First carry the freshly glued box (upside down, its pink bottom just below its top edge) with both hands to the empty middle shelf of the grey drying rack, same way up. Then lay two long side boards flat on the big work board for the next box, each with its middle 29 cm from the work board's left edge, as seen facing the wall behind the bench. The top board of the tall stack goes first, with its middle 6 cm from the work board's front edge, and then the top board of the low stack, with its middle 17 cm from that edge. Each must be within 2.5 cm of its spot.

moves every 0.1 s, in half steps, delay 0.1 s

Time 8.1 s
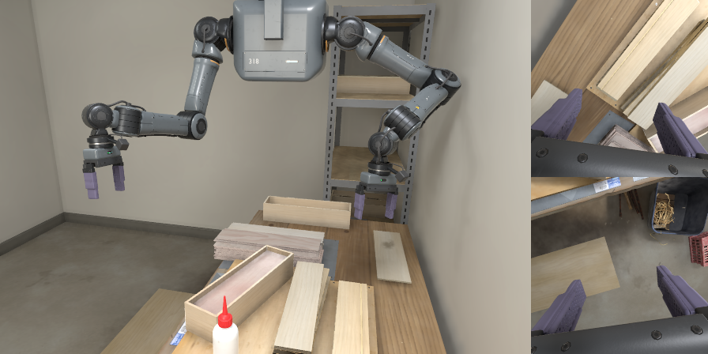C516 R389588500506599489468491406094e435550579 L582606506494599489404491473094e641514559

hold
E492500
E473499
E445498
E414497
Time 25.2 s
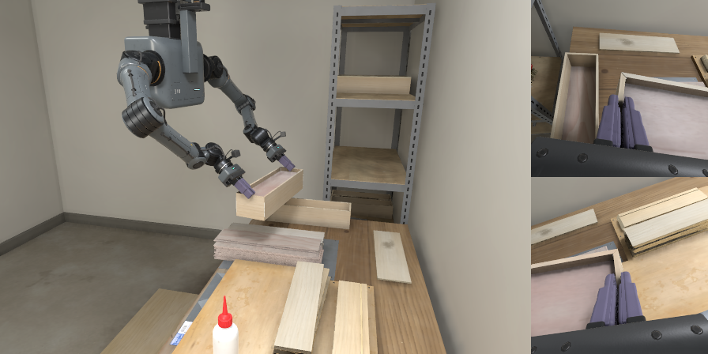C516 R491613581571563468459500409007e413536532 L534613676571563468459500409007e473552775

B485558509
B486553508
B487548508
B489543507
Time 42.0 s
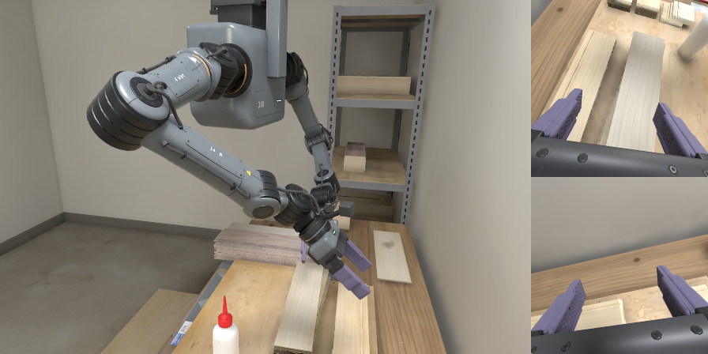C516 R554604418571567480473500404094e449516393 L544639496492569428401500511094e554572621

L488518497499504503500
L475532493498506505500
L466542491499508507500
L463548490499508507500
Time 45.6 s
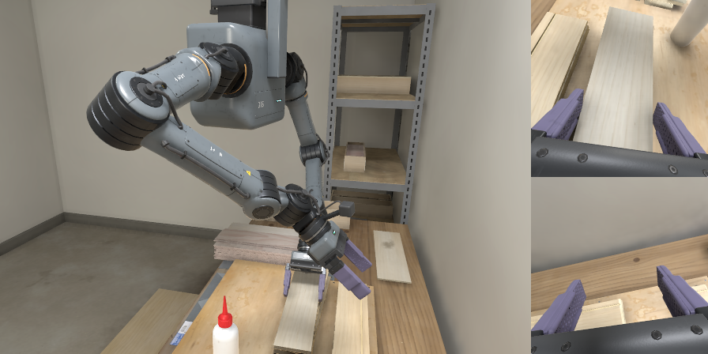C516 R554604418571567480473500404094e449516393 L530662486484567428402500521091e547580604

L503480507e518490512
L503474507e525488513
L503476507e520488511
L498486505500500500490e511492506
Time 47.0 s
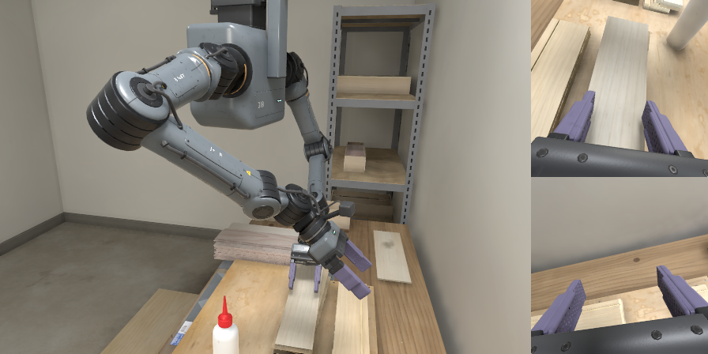C516 R554604418571567480473500404094e449516393 L530656488485567428402500521052e552578607

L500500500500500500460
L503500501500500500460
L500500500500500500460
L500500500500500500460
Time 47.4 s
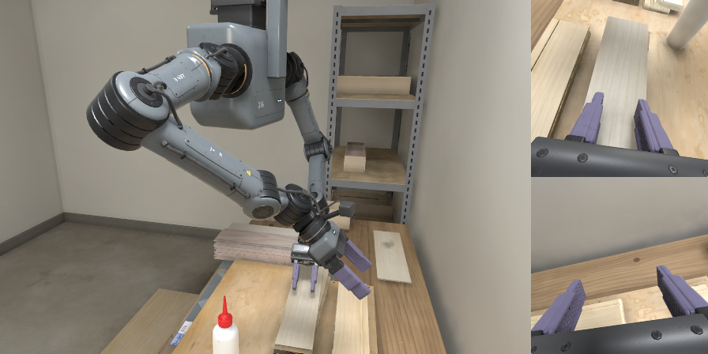C516 R554604418571567480473500404094e449516393 L530656488485567428402500521028e552578607

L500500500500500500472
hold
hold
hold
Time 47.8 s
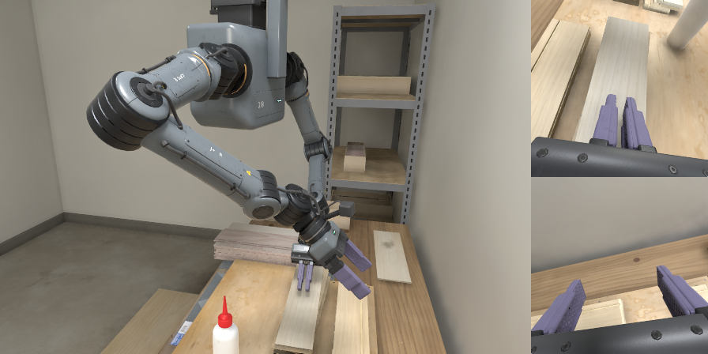C516 R554604418571567480473500404094e449516393 L530656488485567428402500521005e552578607

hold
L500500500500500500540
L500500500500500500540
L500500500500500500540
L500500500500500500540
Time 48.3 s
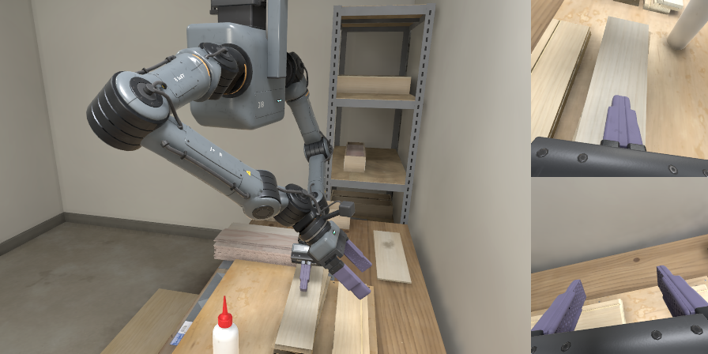C516 R554604418571567480473500404094e449516393 L530656488485567428402500521000e552578607

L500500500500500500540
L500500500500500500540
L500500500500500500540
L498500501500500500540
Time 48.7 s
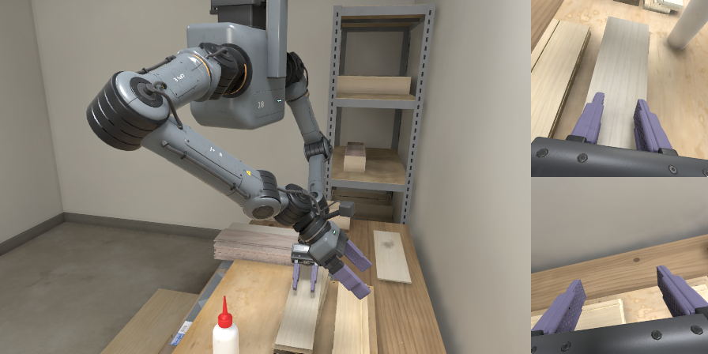C516 R554604418571567480473500404094e449516393 L530656488485567428402500521055e552578607

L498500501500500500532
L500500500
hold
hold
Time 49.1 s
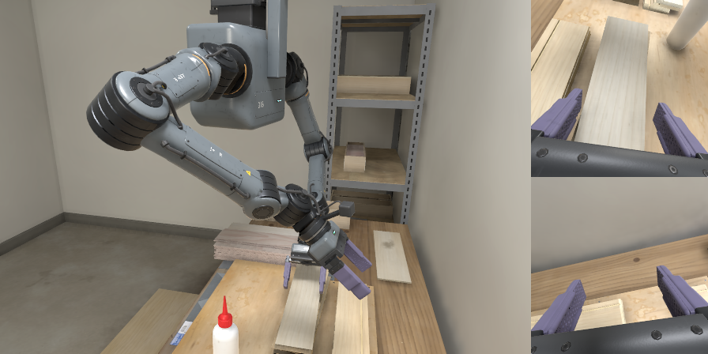C516 R554604418571567480473500404094e449516393 L530656488485567428402500521094e552578607

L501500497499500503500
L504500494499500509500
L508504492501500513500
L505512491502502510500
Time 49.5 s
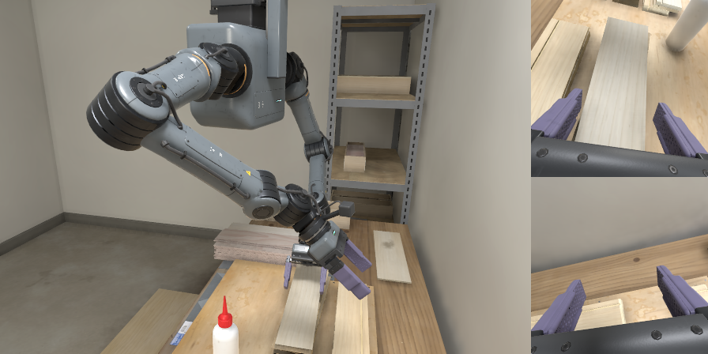C516 R554604418571567480473500404094e449516393 L531656487482566427402496521094e553578605

L499518494502502504500
L500516496
L499512498
L496508502
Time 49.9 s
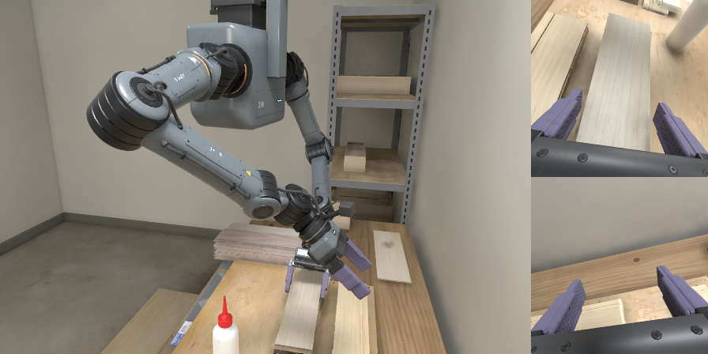C516 R554604418571567480473500404094e449516393 L531660485479566428403493522094e553579603

L493506503499500498500
L494506502499500492500
L498508501498500486500
hold
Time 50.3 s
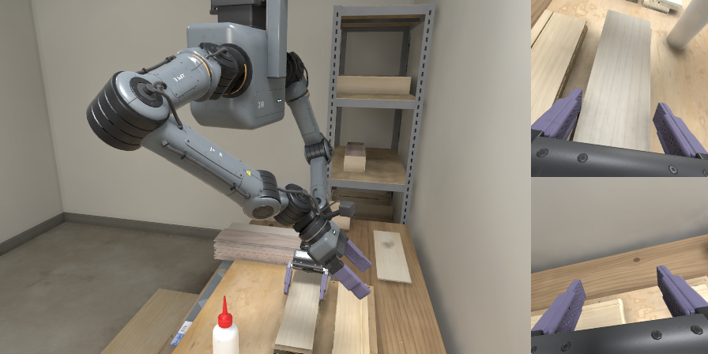C516 R554604418571567480473500404094e449516393 L530661486482567428402497522094e551579603

hold
hold
L500500500500500500460
L500500500500500500460
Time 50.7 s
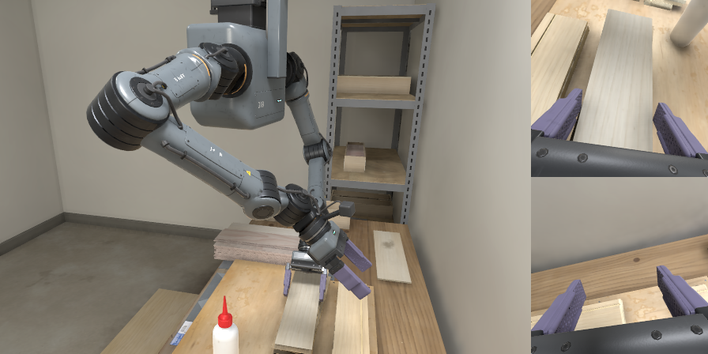C516 R554604418571567480473500404094e449516393 L530662486484567427402500522094e551579603

L500500500500500500460
hold
hold
L500500500500500500490
L500498500500500500490
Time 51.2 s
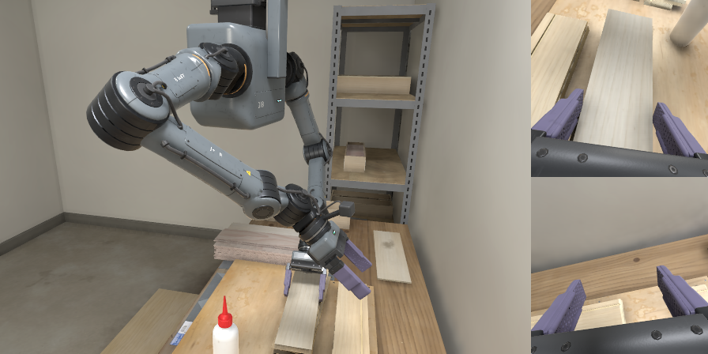C516 R554604418571567480473500404094e449516393 L530662486484567427402500522091e551579603

L502488504500500500490
L501478508
L501476508
L501478506
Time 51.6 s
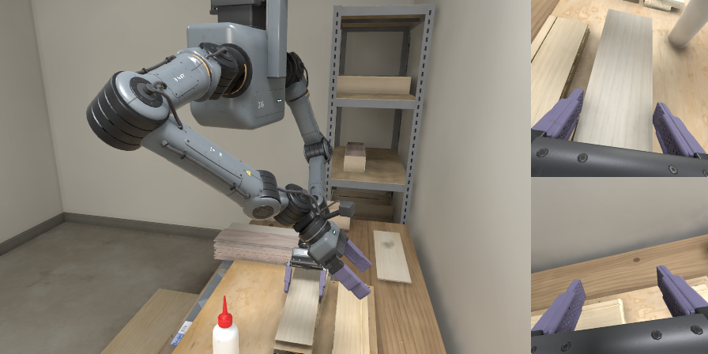C516 R554604418571567480473500404094e449516393 L530659487484567428402500522091e552579605

L502486504
hold
hold
hold
hold
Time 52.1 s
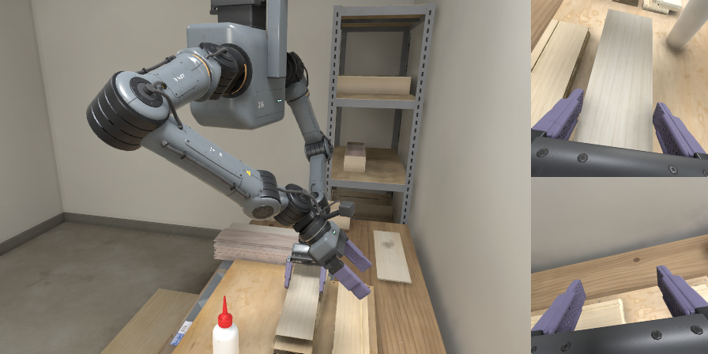C516 R554604418571567480473500404094e449516393 L530656488484567427402500522091e553578607

L498500501
L488500503
L472500506
L446500512
L425498517500502500500e478506510
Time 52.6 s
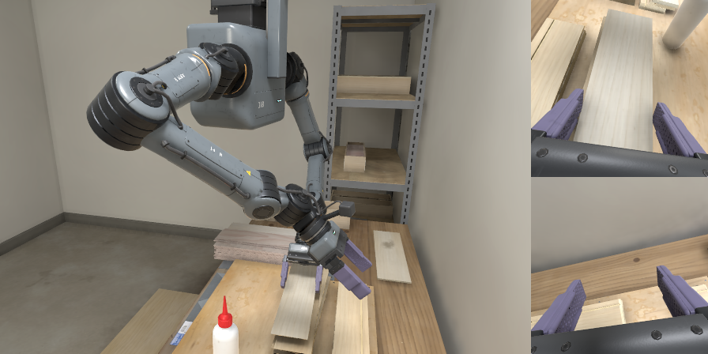C516 R554604418571567480473500404094e449516393 L526656489484567427402500521091e551578607

L407500523500504500500e483504505
L400500521e491504495
L398508522500502500500e498506479
L401518523500502500500e494510470
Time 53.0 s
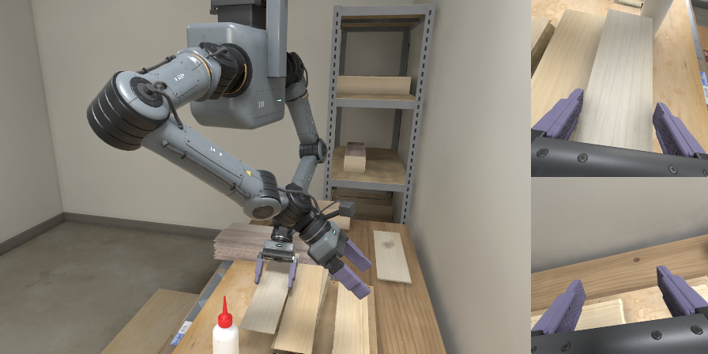C516 R554604418571567480473500404094e449516393 L502657494482567428403500524091e548580607

L406534523e482514464
L409544522500502500500e467520464
L415550519e447522473
L421554519e434520478
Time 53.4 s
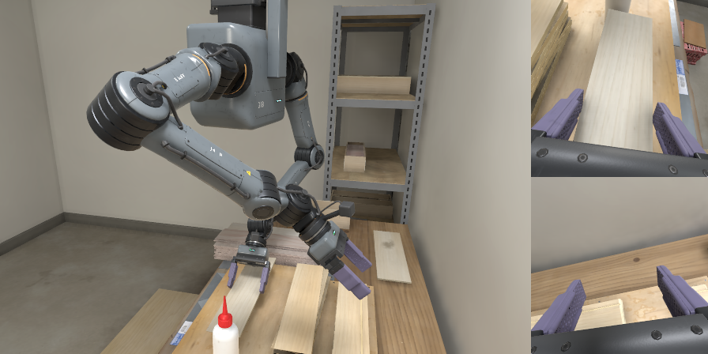C516 R554604418571567480473500404094e449516393 L482666499481567428403500525091e540584599

L434552518e437516479
L447546514
L466536508
L481526506
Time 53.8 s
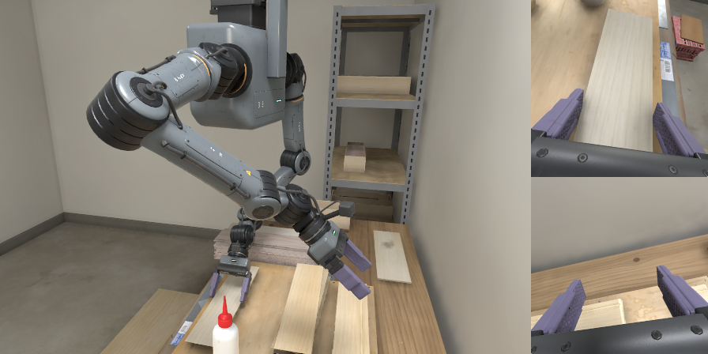C516 R554604418571567480473500404094e449516393 L470676502481567428403500525091e528586595

L493516503
L499508503
L500502500
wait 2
L502502499499500498510
hold
L502498499
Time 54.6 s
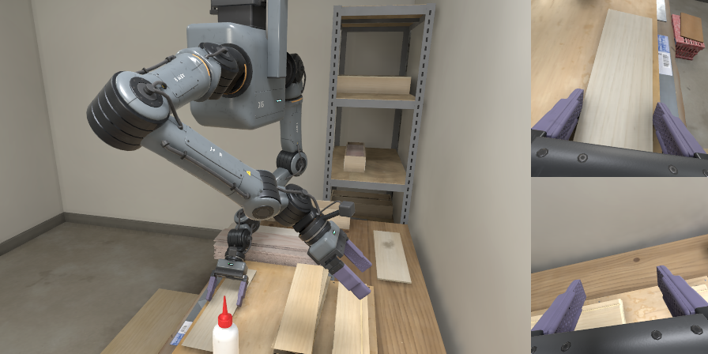C516 R554604418571567480473500404094e449516393 L469678502481567428403500525091e526587594

L502492499
L508478499
L523464499
L542454497
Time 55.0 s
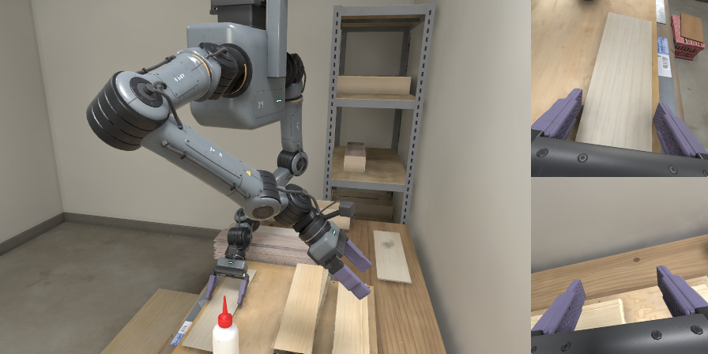C516 R554604418571567480473500404094e449516393 L471675502481567428403500525094e530586597

L563448495
L577444493
L587444491
L591452489
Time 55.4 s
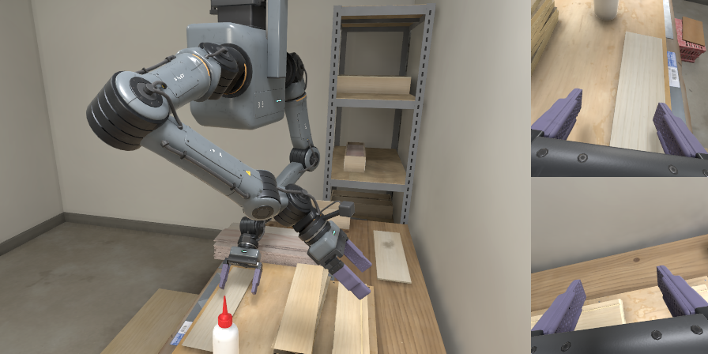C516 R554604418572567480473500404094e449516393 L485663501482567428403500525094e545581603

L595462487499500503500
L599474483
L602486478499500503500
L603494475498498505500
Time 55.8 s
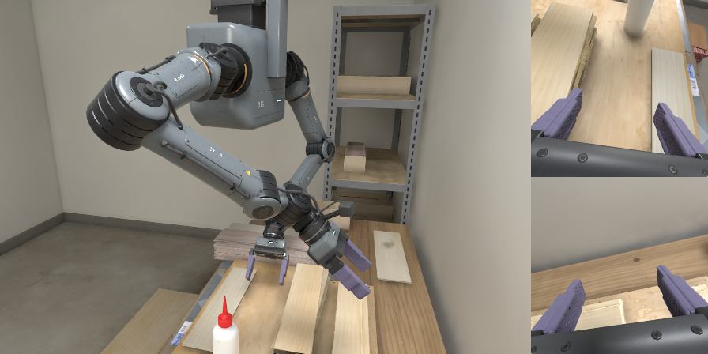C516 R554604418572567480473500404094e449516393 L507656497481566428403499525094e559575605

L604498475
L605500476499500503500
L606500474498500505500
L606500474498500505500
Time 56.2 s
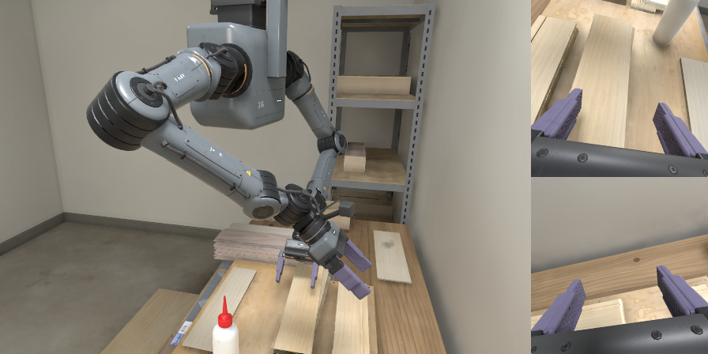C516 R554604418571567480473500404094e449516393 L530655492480565427403497524094e569569603

L604500475
L601504476499500503500
L595514479499498503500
L582528482499498503500
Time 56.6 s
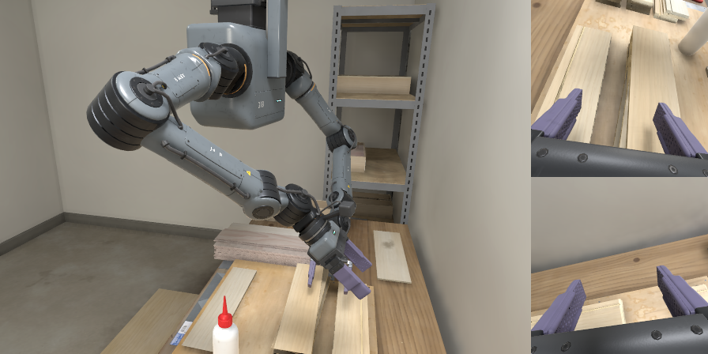C516 R554604418571567480472500404094e449516393 L553656486478563426403494524094e575565597

L563538484
L543538488
L525530493500500500500
L513518499
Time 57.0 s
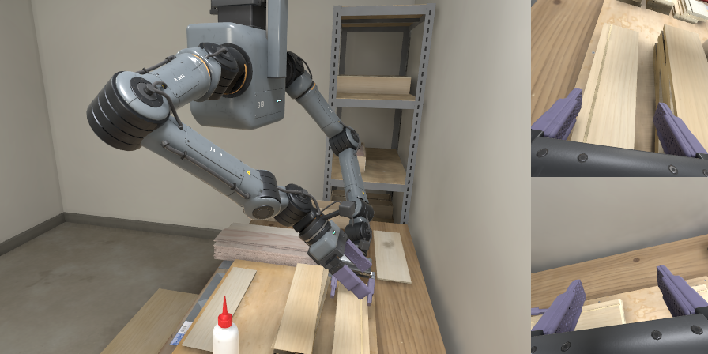C516 R554604418571567480472500404094e449516393 L566663483477562425403493523094e574567589

L504508500
hold
hold
L496510486
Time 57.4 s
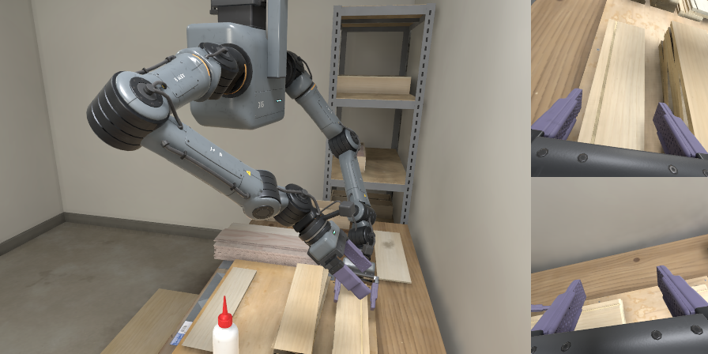C516 R554604418571567480473500404094e449516393 L567665483477562425403493523094e573567588

L494520472500498500500
L491522465
L494522470
L497518482
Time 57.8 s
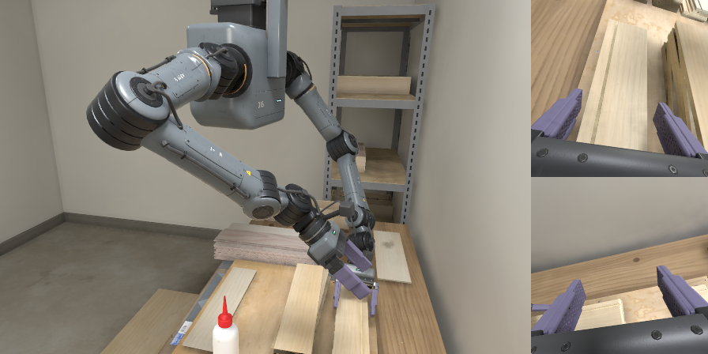C516 R554604418571567480472500404094e449516393 L566669477478562425403493523094e569570579

L497512493
L496508500
L494504501501500497500
L496506500499500492500
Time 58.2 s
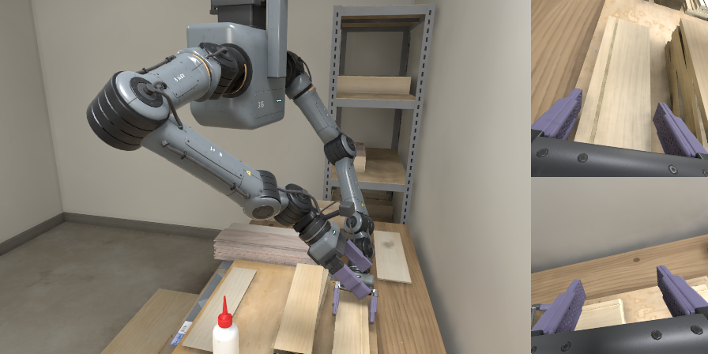C516 R554604418571567480473500404094e449516393 L565672475478563425403493523094e568571577

L498508501497500488500
L498506501498500490500
hold
hold
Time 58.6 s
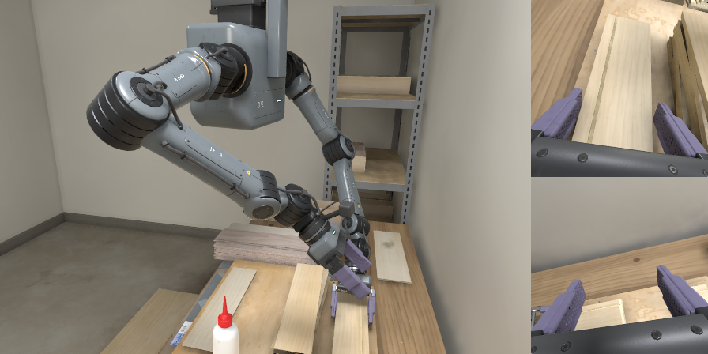C516 R554604418571567480473500404094e449516393 L564673475482563424403500523094e567572578

hold
L500498500500500500460
L500500500500500500460
L500500500500500500460
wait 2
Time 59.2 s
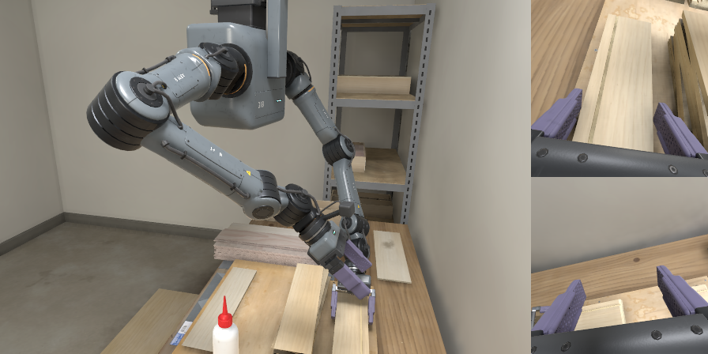C516 R554604418571567480473500404094e449516393 L564673475483563424403500523093e567571578

L500500500500500500490
L501496502500500500490
L502488504500500500490
L502472506
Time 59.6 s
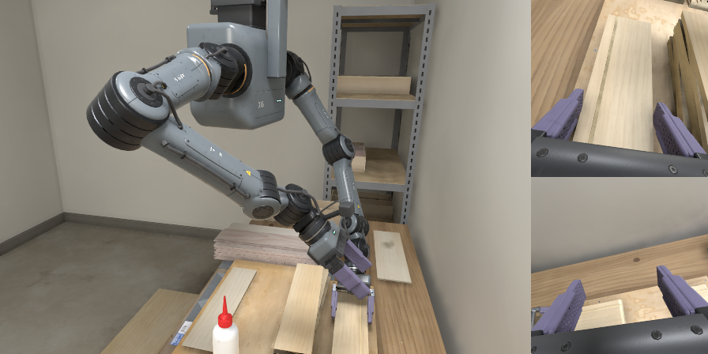C516 R554604418571567480473500404094e449516393 L564672476483563424403500523091e568571579

L504456509
L503448512
L504446514
L502452510
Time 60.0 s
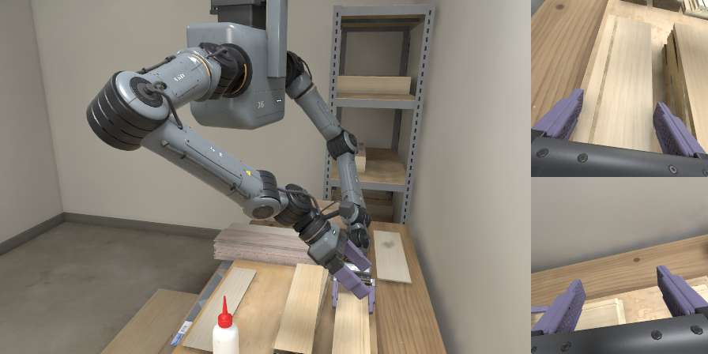C516 R554604418571567480473500404094e449516393 L565662478483563424403500523091e574567588

L502466506
L501482502
hold
hold
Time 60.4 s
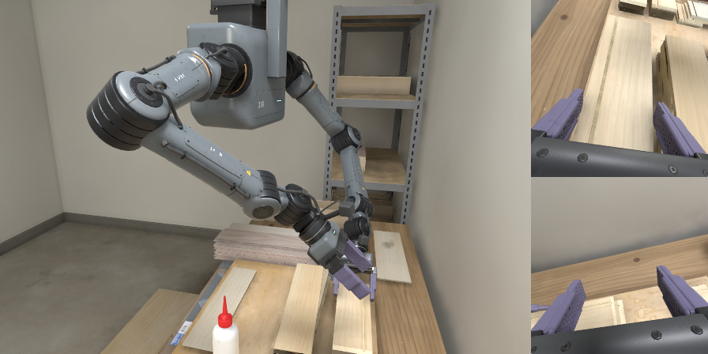C516 R554604418571567480473500404094e449516393 L565656479483563424403500523091e576564591

hold
L488500503
L473500507
L451500512
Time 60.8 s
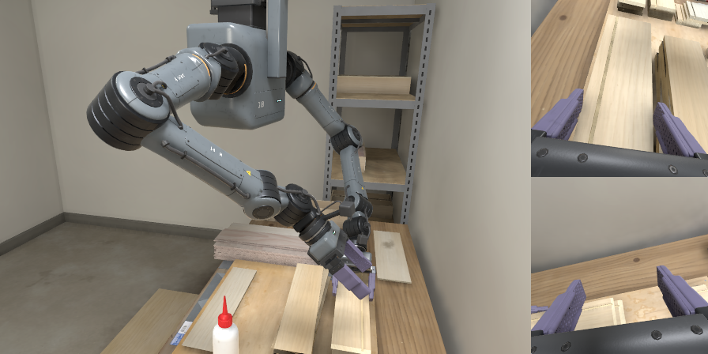C516 R554604418571567480473500404094e449516393 L562656480483563424403500523091e576565592

L431500517
L415500519
L403500522
L398500522498502501500
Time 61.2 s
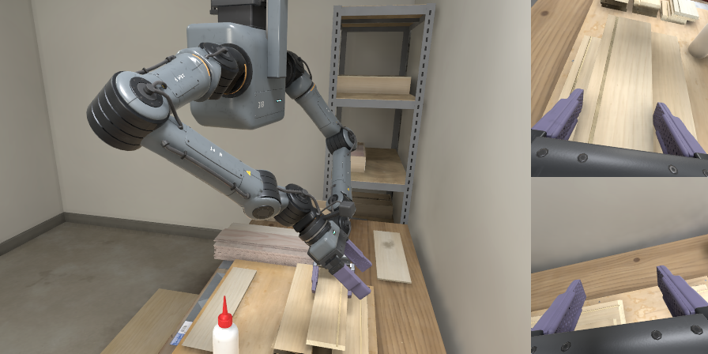C516 R554604418571567480473500404094e449516393 L547656484483563424403500523091e572567596

L398500522
L399500524500502500500
L399498524
L399500524
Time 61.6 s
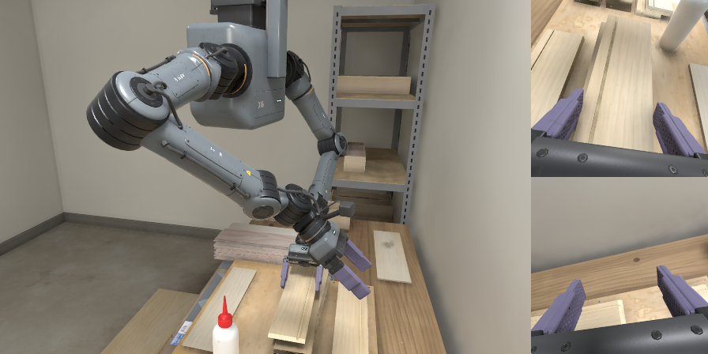C516 R554604418571567480473500404094e449516393 L525656489482563424403500524091e565572600

L401502523
L410512519
L422524516
L445546513500502500500
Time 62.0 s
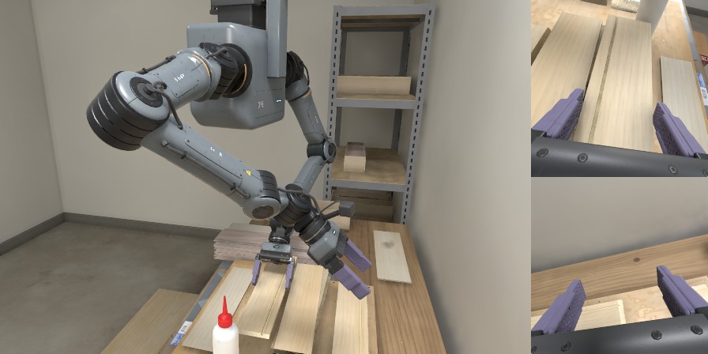C516 R554604418571567480473500404094e449516393 L502659494482563424403500524091e553579602

L463562510
L480570504
L488566503
L496550502
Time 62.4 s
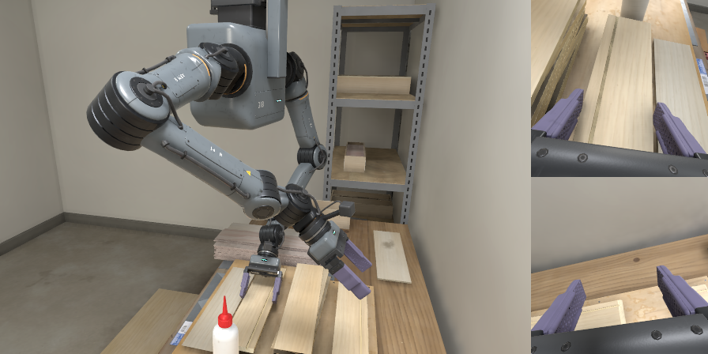C516 R554604418571567480472500404094e449516393 L496674495481563424403500525091e544583596

L501534502
L501520502
L500508500
hold
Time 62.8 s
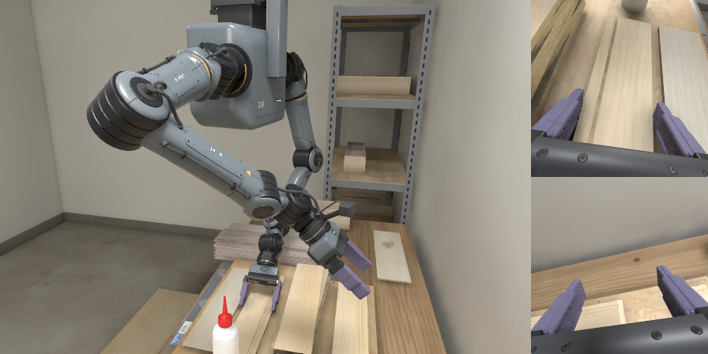C516 R554604418571567480473500404094e449516393 L496678495481563424403500525091e541584594

hold
L501504502500500500510
hold
L501498502
L501490502
L501474506
L502454514502498499500
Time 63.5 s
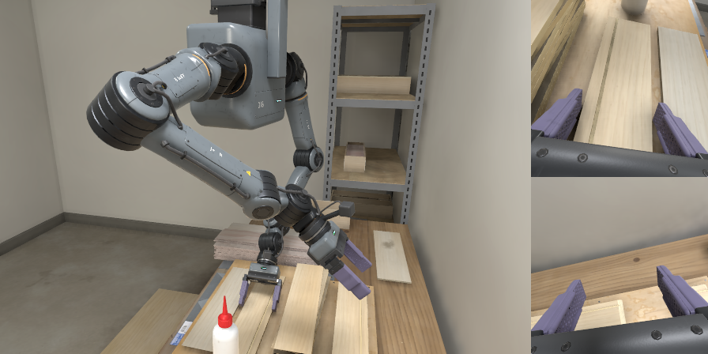C516 R554604418571567480473500404094e449516393 L496677496481563425403500525094e542584595

L504436529504498500500
L503422542506500499500
L504418549506500498500
L503422547506498498500
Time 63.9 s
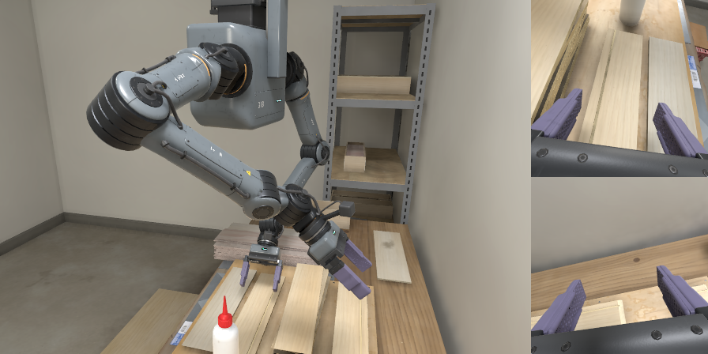C516 R554604418572567480473500404094e449516393 L497659504482566427403500524094e551578608

L501438539504498500500
L500458526
L502476514502500499500
L500490504
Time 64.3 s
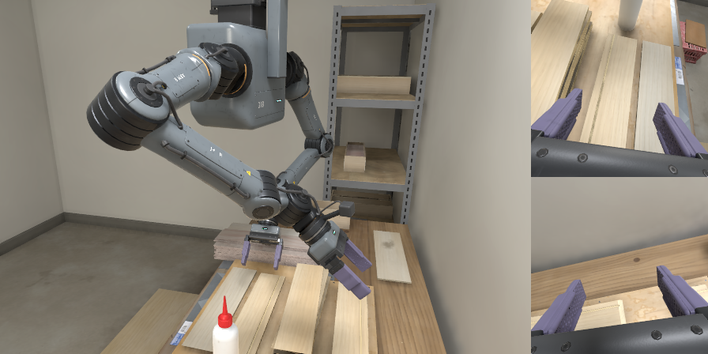C516 R554604418571567480473500404094e449516393 L497649511483568429403500523094e555574616

hold
hold
hold
hold
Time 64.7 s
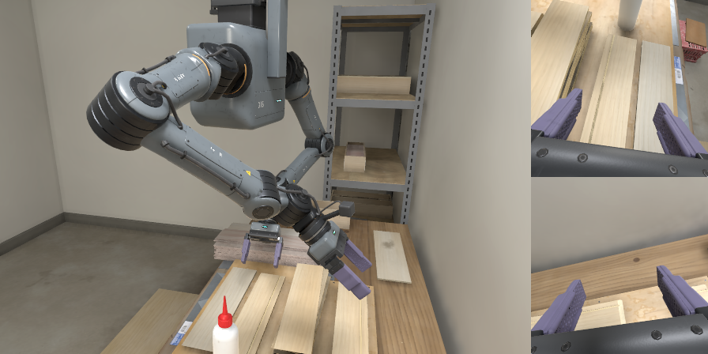C516 R554604418571567480473500404094e449516393 L497649511483568429403500523094e555574616

hold
hold
hold
hold
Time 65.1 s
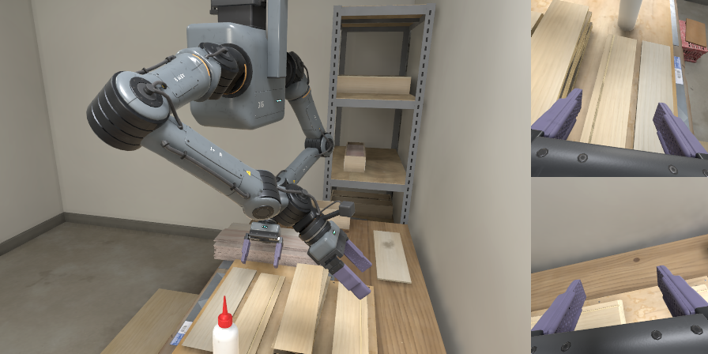C516 R554604418571567480473500404094e449516393 L497649511483568429403500523094e555574616

done
